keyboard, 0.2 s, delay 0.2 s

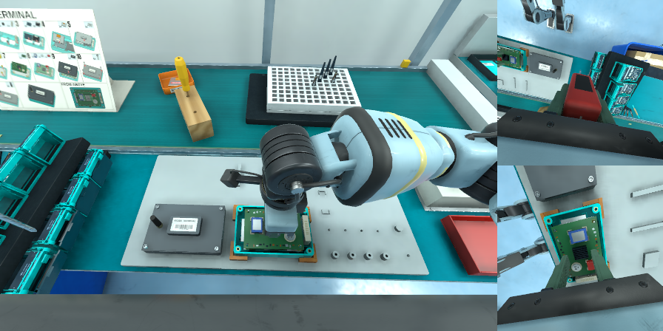R 51 433 169, -1 100 0, 2 0 100, 41. L -322 157 111, 1 100 -1, -100 1 0, 42. Base. Head 0 54. Camera 517, 0 81 58, 100 0 0

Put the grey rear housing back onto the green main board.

R> a42 r6 w2 z19 L> x9
